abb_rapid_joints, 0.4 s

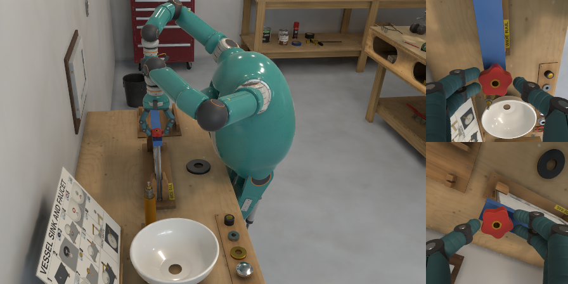R joints 120 69 -90 118 -64 82 133, 366 -150 331, 0 1 -100, -47 88 1, 44, tips 0 -31 145, 12 30 146, -12 31 146. L joints 91 78 -58 120 -72 100 -124, 366 240 329, 0 2 -100, -99 15 0, 44, tips 0 31 145, 12 -31 146, -12 -30 146. Torso joints 484. Base. Camera 419 1564 1069, -16 -84 -51, -98 17 3
T_ROB_R: MoveAbsJ [119.8,68.5,-90.4,118.4,-63.8,81.5,133.0], vmax, fine, tool0;
T_ROB_R: g_MoveTo 44.4;
T_ROB_R: Set_thumb [0.0,-31.3,145.1];
T_ROB_R: Set_index [11.5,29.8,145.8];
T_ROB_R: Set_middle [-11.5,30.6,146.0];
T_ROB_L: MoveAbsJ [90.8,78.2,-58.0,120.0,-71.7,99.8,-123.9], vmax, fine, tool0;
T_ROB_L: g_MoveTo 44.0;
T_ROB_L: Set_thumb [0.0,30.7,144.9];
T_ROB_L: Set_index [11.5,-30.6,146.2];
T_ROB_L: Set_middle [-11.5,-30.2,146.2];
Set_torso [483.7];
Set_base [0.0,0.0,0.0];

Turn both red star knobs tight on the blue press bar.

T_ROB_R: MoveAbsJ [113.7,67.8,-83.3,117.9,-65.8,85.3,78.8], vmax, fine, tool0;
T_ROB_R: g_MoveTo 46.5;
T_ROB_R: Set_thumb [0.0,-31.6,145.1];
T_ROB_R: Set_index [11.5,31.0,145.8];
T_ROB_R: Set_middle [-11.5,31.7,146.0];
T_ROB_L: MoveAbsJ [93.6,78.9,-62.4,119.2,-70.4,97.4,-71.2], vmax, fine, tool0;
T_ROB_L: g_MoveTo 46.7;
T_ROB_L: Set_thumb [0.0,32.2,144.9];
T_ROB_L: Set_index [11.5,-31.6,146.2];
T_ROB_L: Set_middle [-11.5,-31.3,146.2];
Set_torso [484.7];
Set_base [-0.1,-0.2,0.0];
